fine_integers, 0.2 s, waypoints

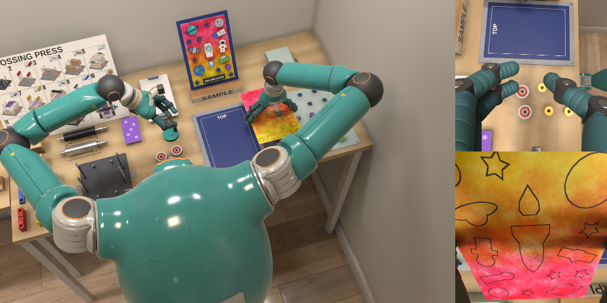R 420 -363 54, 6 0 -100, 0 100 0, 126, tips 0 -83 140, 12 83 140, -12 83 141. L 388 -33 218, 0 -58 -81, -100 0 0, 26, tips 0 22 145, 12 -21 146, -12 -21 146. Base. Camera -483 -23 1381, 52 -10 -85, -26 -96 -4
41953,-36321,5353,-65,30837,-52,12610,0,-8341,14018,1151,8303,14047,-1151,8265,14059,38790,-3314,21790,18634,-18732,6001,2555,0,2198,14521,1152,-2067,14636,-1151,-2068,14636,0,0,0

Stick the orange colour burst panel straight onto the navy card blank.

40264,-31327,4977,-69,31024,-48,12610,0,-5691,14933,1151,6031,14856,-1152,6167,14790,38806,-3310,21799,18638,-18736,6005,2615,0,2226,14512,1151,-2135,14629,-1151,-2135,14629,17,-15,0
